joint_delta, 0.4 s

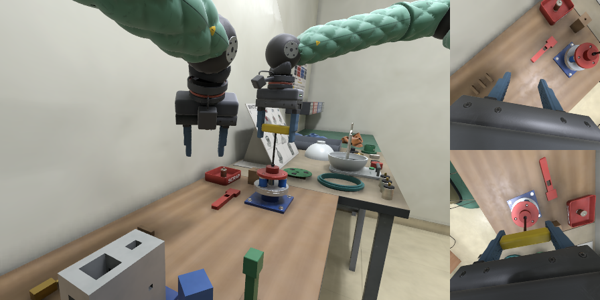R joints -19 132 29 122 -54 72 140, 601 -311 191, 1 1 -100, 100 -9 1, 79. L joints 120 27 -103 113 -79 60 34, 678 -98 177, 26 -33 -91, -78 -62 0, 56. Torso joints 455. Camera 393 293 283, 50 -84 -22, -85 -52 4

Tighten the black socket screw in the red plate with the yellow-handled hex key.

R510507494495513504550490 L500499500500500500501500
